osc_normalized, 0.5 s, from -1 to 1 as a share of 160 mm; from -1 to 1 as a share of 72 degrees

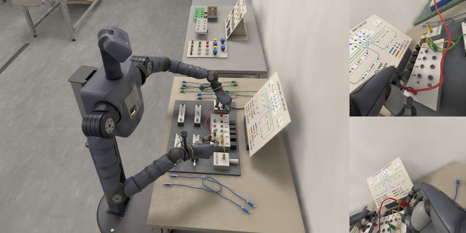R 482 43 199, 8 94 -33, 100 -9 -1, 2, tips 19 34 107, 21 57 109, 7 45 63, -10 43 56, -22 42 51. L 484 412 75, 5 -7 -100, -82 57 -7, 26, tips 16 -19 107, 16 -76 107, 6 -43 75, -10 -41 65, -21 -39 60. Base. Camera 649 -961 1250, -24 71 -66, 96 29 -4

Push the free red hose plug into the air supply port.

[0.000, 0.000, 0.000, 0.000, 0.000, 0.000, 1.00, 0.000, 0.000, 0.000, 0.000, 0.000, 0.000, 0.000, 0.000, 0.000, 0.000, 0.000, 0.000, 0.000, 0.000, 0.000, -0.001, -0.001, 0.169, 0.000, 0.000, 0.000, 0.05, -0.006, 0.075, 0.099, -0.008, -0.079, 0.101, 0.000, 0.000, 0.000, 0.000, 0.007, 0.005, 0.000, 0.000, 0.000, 0.000, 0.000, 0.000]
